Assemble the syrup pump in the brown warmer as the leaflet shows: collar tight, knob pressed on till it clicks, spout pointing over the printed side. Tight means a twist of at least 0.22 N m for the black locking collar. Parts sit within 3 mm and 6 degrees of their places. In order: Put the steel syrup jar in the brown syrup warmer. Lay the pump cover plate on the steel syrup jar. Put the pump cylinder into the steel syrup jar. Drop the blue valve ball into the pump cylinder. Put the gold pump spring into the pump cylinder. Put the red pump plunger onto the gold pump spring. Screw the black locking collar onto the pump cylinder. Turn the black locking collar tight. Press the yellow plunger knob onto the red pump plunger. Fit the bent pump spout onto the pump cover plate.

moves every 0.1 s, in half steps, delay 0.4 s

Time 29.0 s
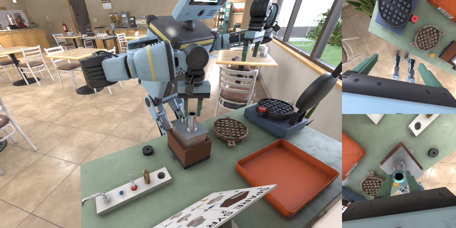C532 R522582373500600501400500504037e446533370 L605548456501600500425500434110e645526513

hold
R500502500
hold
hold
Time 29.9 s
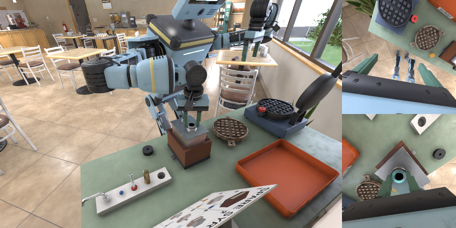C532 R522593373500600501400500504037e445537370 L605548456501600499425500434110e645526513

R491468494
R469462478500500500482
R438474455
R417492441
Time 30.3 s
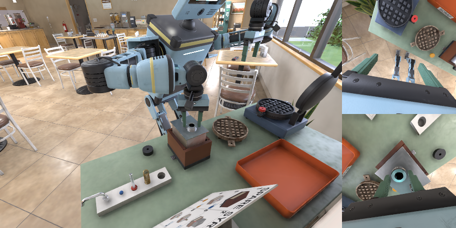C532 R522593373500600501400500504048e445537370 L605548456501600500425500434110e645526513

R410504436
R407510435
R407514435
R409514435498500500500
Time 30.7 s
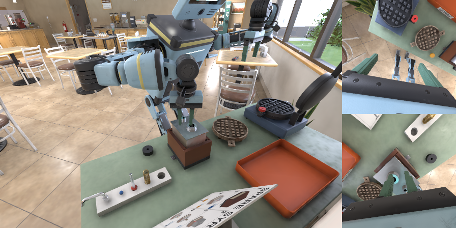C532 R513586366500600501400500504030e439536373 L605548456501600499425500434110e645526513

R409512435
R409512435
R410512436
R410516436
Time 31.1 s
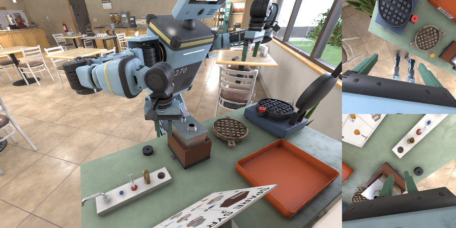C532 R493589352501600501400500504030e424538381 L605548456501600499425500434110e645526513

R410520436
R419538443498502502500
R435564452
R457588468498500500500
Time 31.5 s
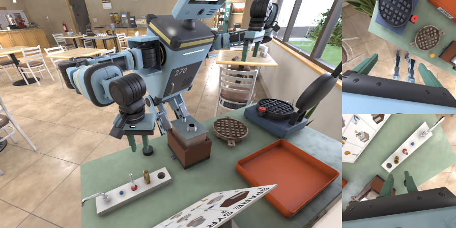C532 R474591337501600501400501504030e416539387 L605548456501600499425500434110e645526513

R481602485
R495594497
R500572500
R502544500
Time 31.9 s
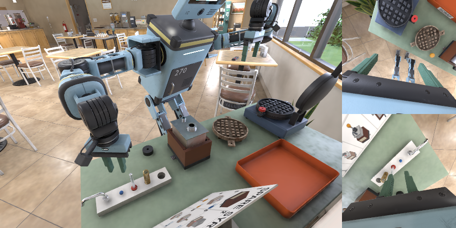C532 R458602325500600501400500505030e414540388 L605548456501600499425500434110e645526513

R502520500
hold
hold
hold
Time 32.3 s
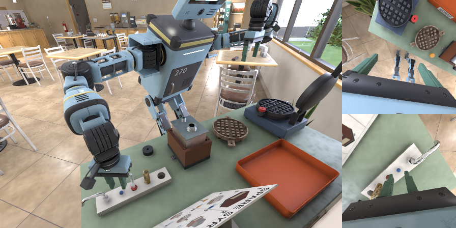C532 R456621324500600500400500504030e417543386 L605548456501600499425500434110e645526513

R500514500
R500530500
R500536500
R502530500
R500518500
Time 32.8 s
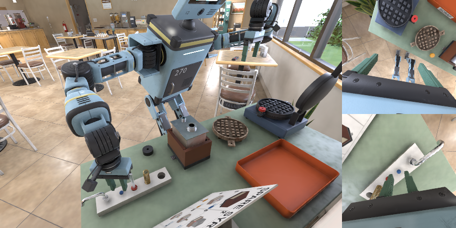C532 R456621324500600500400500504030e417543386 L605548456501600499425500434110e645526513

hold
hold
R500500502500500500480
hold
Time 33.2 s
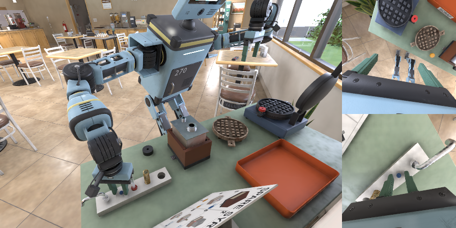C532 R456628324500600500400500504030e419544385 L605548456501600500425500434110e645526513

R500500500
R500500500500500500496
hold
R500500500500500500496
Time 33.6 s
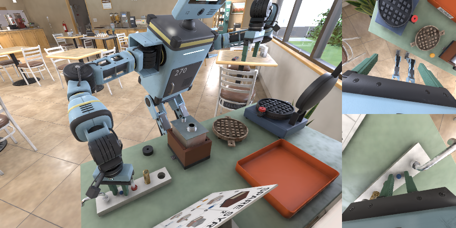C532 R456629324500600500400500504022e419544385 L605548456501600499425500434110e645526513

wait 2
R500476500
R502450502
R509422506
R519404513
R531400520
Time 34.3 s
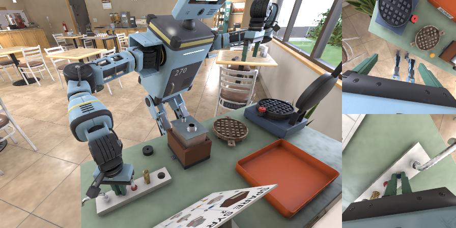C532 R456629324500600500400500504013e419544385 L605548456501600499425500434110e645526513

R543406532
R555418542
R567428548
R578442554
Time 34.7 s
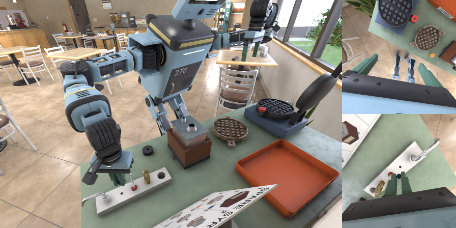C532 R458613326500600499400500504013e415542388 L605548456501600500425500434110e645526513

R585456558
R587468560
R588476562
R590482564e540492465
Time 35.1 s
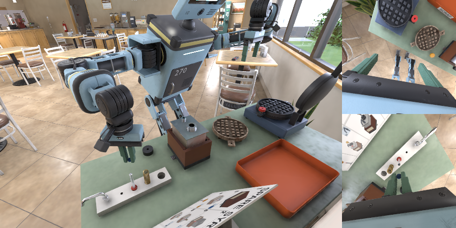C532 R470595334500600499400500504013e415540388 L605548456501600500425500434110e645526513

R591484565e548492466
R590486564e558494462
R590494564
R590496564
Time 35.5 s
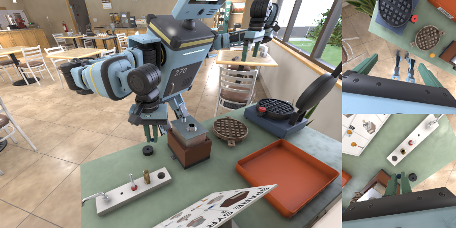C532 R488587348500600500400500504013e420540383 L605548456501600500425500434110e645526513

R586502562
R564512546
R540520529
R517516513
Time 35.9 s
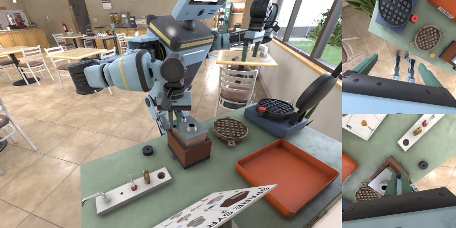C532 R508584362500600500400500505013e433538376 L605548456501600500425500434110e645526513

R505506503
hold
hold
R500510500
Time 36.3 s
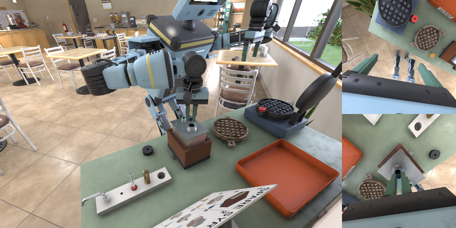C532 R522586373500600500400500504013e445539370 L605548456501600500425500434110e645526513

R500520500
R500522500
R500520500
hold
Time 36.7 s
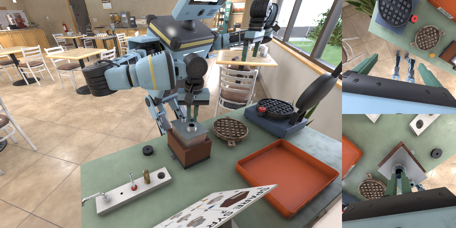C532 R522587373500600500400500504013e446539370 L605548456501600499425500434110e645526513

hold
hold
R500500500500500500510
R500500500500500500507
